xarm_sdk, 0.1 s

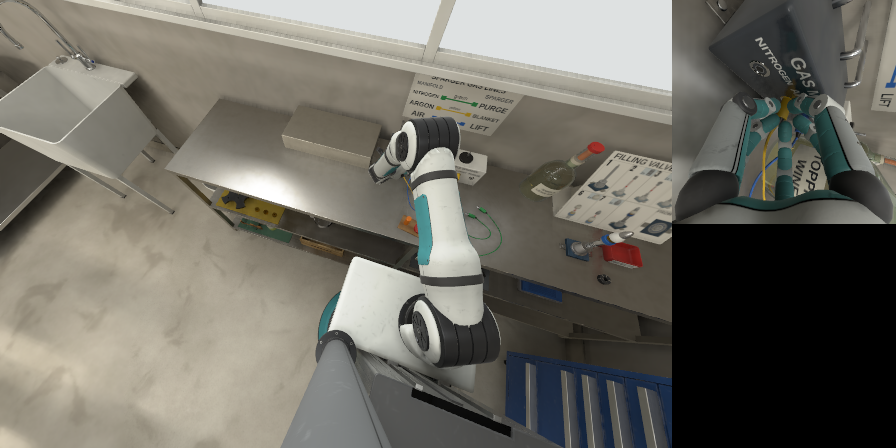R 741 137 62, 76 -35 -55, -23 -93 27, 19, tips 0 -21 147, 19 -6 147, 12 16 147, -6 11 143, -11 -7 144. Base. Camera 0 208 908, 38 13 -92, 33 -94 0
arm.set_servo_cartesian([740.8, 137.3, 61.6, 153.7, -51.8, 7.5])
arm.set_gripper_position(103)
arm.move_thumb(0.0, -20.7, 147.0)
arm.move_index(19.0, -5.8, 146.9)
arm.move_middle(11.7, 15.8, 146.5)
arm.move_ring(-6.1, 10.8, 143.1)
arm.move_little(-10.9, -7.0, 143.5)
base.move(0.0, 0.0, 0.0)

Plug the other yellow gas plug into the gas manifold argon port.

arm.set_servo_cartesian([742.7, 140.2, 66.3, 153.8, -52.2, 7.5])
arm.set_gripper_position(143)
arm.move_thumb(0.0, -23.8, 147.0)
arm.move_index(22.6, -7.2, 146.9)
arm.move_middle(13.9, 19.2, 146.8)
arm.move_ring(-13.8, 8.8, 139.7)
arm.move_little(-10.6, -2.2, 137.6)
base.move(-0.2, 0.0, 0.0)
